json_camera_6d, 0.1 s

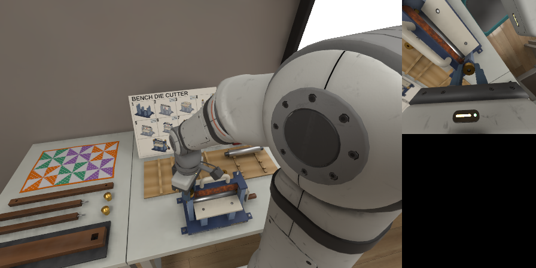R -36 184 615, -1 77 64, -40 58 -71, 27. Base. Camera 1500, 0 -77 -63
{"arm": {"position": [-0.036, 0.184, 0.615], "rotation": [0.916, 0.261, -0.305, -0.401, 0.579, -0.709], "gripper": 0.027}, "base": [0.000, 0.000, 0.000]}

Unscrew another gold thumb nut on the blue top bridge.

{"arm": {"position": [-0.036, 0.184, 0.615], "rotation": [0.994, -0.069, 0.086, 0.111, 0.637, -0.763], "gripper": 0.000}, "base": [0.000, 0.000, 0.000]}
